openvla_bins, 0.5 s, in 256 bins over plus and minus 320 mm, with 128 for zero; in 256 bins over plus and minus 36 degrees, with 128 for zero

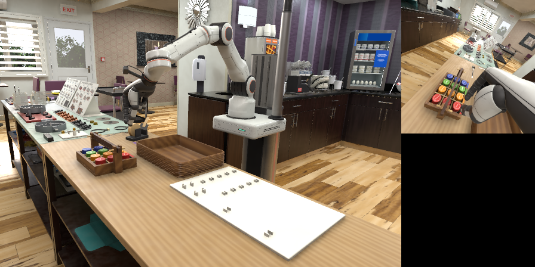R -301 -55 1139, -21 96 18, -57 -27 78, 4, tips 21 48 177, 22 85 178, 9 62 106, -14 57 94, -30 55 85. Base. Camera 1248, 3 -97 -25

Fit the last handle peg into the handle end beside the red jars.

138 126 135 128 128 128 9 128 128 128 128 128 128 128 128 128 128 128 128 128 128 128 128 128 128
